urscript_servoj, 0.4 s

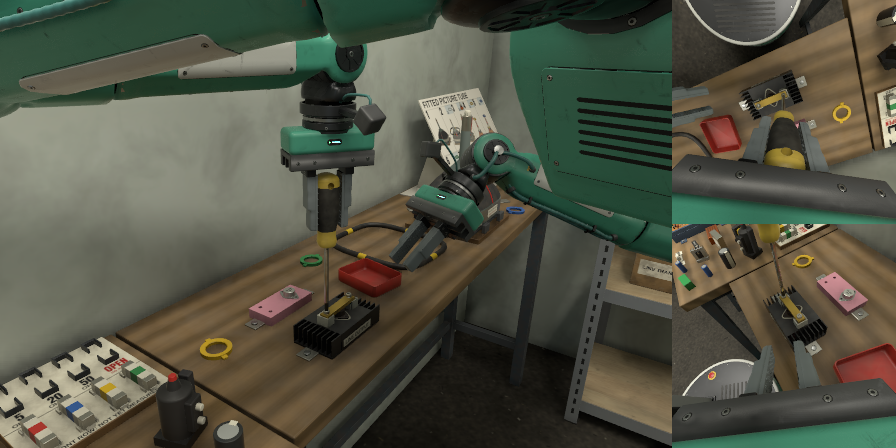R joints 8 20 -38 120 -125 73 -40, 391 32 102, 2 77 -63, 100 -3 -1, 24. L joints 74 47 -89 132 75 -91 -107, 400 166 191, 0 2 -100, 21 98 2, 31. Torso joints 686. Camera -116 492 414, 78 -51 -35, -55 -83 0
servoj([0.1376, 0.3504, -0.6564, 2.0946, -2.1744, 1.2791, -0.6977]) # right
rq_move(200) # right
servoj([1.2963, 0.8198, -1.5504, 2.3096, 1.3035, -1.5810, -1.8667]) # left
rq_move(182) # left
set_torso([0.686])

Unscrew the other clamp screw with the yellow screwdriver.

servoj([0.1391, 0.3498, -0.6563, 2.0954, -2.1743, 1.2808, -0.6958]) # right
servoj([1.2412, 0.8157, -1.4958, 2.3070, 1.2853, -1.6129, -0.9860]) # left
rq_move(255) # left
